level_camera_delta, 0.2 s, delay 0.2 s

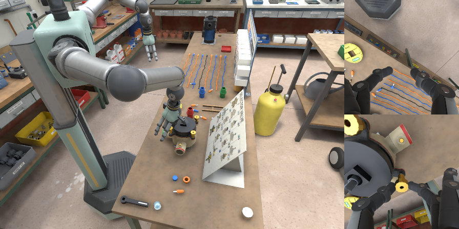R -42 694 703, -14 98 10, -68 -2 -73, 19, tips 0 -19 145, 23 84 143, 0 18 146, -23 78 145. L -180 572 1302, 0 100 1, -28 -1 96, 32, tips 0 26 145, 23 -103 129, 0 -24 147, -23 -100 131. Base. Camera 857, -3 65 76, 100 5 0

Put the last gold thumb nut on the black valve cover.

R500502500500500500485t500519492i500504497m500473487r500500500 L500500500500500500501t500500500i500500500m500500500r500497497 B500500500
